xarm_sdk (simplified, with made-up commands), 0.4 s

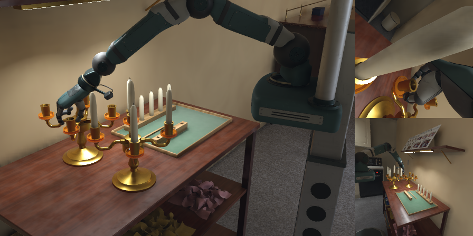R 731 297 971, 26 -23 -94, 66 75 0, 23, tips 15 20 124, 15 73 125, 6 43 73. Base. Camera -34 1277 1503, 33 -86 -40, -93 -36 2
arm.set_servo_cartesian([731.2, 296.5, 971.4, 180.0, 20.2, 138.8])
arm.set_gripper_position(205)
arm.move_thumb(15.1, 20.1, 124.2)
arm.move_index(15.3, 73.5, 125.3)
arm.move_middle(5.9, 43.0, 73.4)
base.move(0.0, 0.0, 0.0)

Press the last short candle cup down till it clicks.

arm.set_servo_cartesian([731.3, 296.9, 987.2, 179.9, 20.1, 138.8])
arm.set_gripper_position(209)
arm.move_thumb(15.3, 19.9, 124.3)
arm.move_index(15.2, 72.5, 125.3)
arm.move_middle(5.8, 43.0, 73.7)
